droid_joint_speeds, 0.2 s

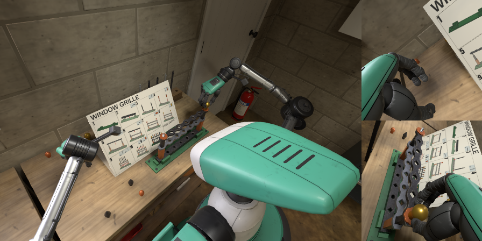R joints 14 102 17 102 137 -82 -56, 434 -339 224, -1 1 -100, 29 96 1, 21, tips 15 30 124, 24 65 125, 7 67 124, -10 40 61, -21 40 55. L joints 127 69 -90 119 79 -79 50, 523 235 214, 1 -2 -100, -100 1 -1, 39, tips 15 -20 124, 24 -74 126, 7 -74 125, -10 -40 66, -21 -39 59. Torso joints 158. Base. Camera 98 322 815, 41 -57 -71, -71 -69 15

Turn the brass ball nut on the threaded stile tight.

[0.94, -1.32, 0.07, 0.61, -1.74, -0.41, 2.27, 0.93, 0.000, 0.000, 0.000, 0.000, 0.000, 0.000, 0.000, 0.000, 0.000, 0.000, 0.000, -0.013, 0.000, 0.000, 0.000, 0.02, -0.01, 0.01, -0.01, 0.02, -0.02, -0.01, 0.59, 0.000, 0.000, 0.000, 0.000, 0.000, 0.000, 0.000, 0.000, 0.000, 0.000, 0.000, 0.000, 0.000, 0.000, 0.000, -0.008, 0.000, 0.000, 0.00]
